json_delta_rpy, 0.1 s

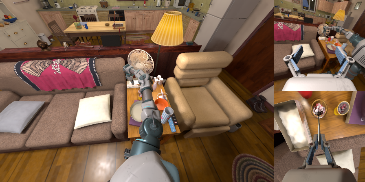R 335 -776 151, -22 -5 -97, -23 97 0, 8. L 476 193 531, 6 -100 -7, -98 -7 17, 96. Base. Head -72 50. Camera 63 -76 914, 19 -61 -77, -95 -31 0

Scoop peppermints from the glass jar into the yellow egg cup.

{"right": {"position": {"x": 2.3, "y": 2.2, "z": -0.4}, "rotation": {"roll": -0.6, "pitch": 2.0, "yaw": 0.9}, "grip": 0.00}}
